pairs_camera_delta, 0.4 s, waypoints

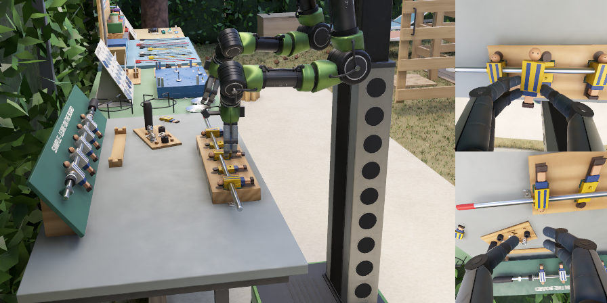R -79 -191 2015, -35 90 28, 15 35 -93, 38, tips 0 -28 146, 12 27 147, -12 27 146. L 7 -4 1660, 0 96 28, -5 -28 96, 26, tips 0 22 145, 12 -23 147, -12 -21 146. Base. Camera 1514, -3 -94 -35

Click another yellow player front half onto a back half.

R: position x=+0 y=+0 z=+0 grip=+1 thumb thumb_x=+0 thumb_y=+0 thumb_z=+0 index index_x=+0 index_y=+0 index_z=+0 middle middle_x=+0 middle_y=+0 middle_z=+0 | L: position x=+7 y=+20 z=+37 rotation rx=+3.8 ry=-4.7 rz=-4.0 grip=-15 thumb thumb_x=+0 thumb_y=-6 thumb_z=-2 index index_x=+0 index_y=+8 index_z=-2 middle middle_x=+0 middle_y=+4 middle_z=-1 | base forward=+0 left=+0 turn_left=+0.0
